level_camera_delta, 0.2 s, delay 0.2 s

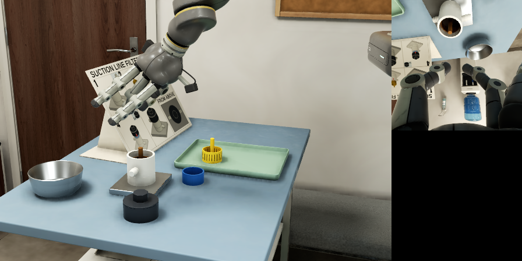R -140 319 1195, -50 82 28, -54 -4 -84, 22, tips 0 -24 176, 30 124 158, 0 22 178, -30 124 158. Base. Camera 1394, 0 31 95, 100 -1 0

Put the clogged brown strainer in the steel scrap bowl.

R504576515506514508501t500500500i500501499m500501500r500502498 B500500500
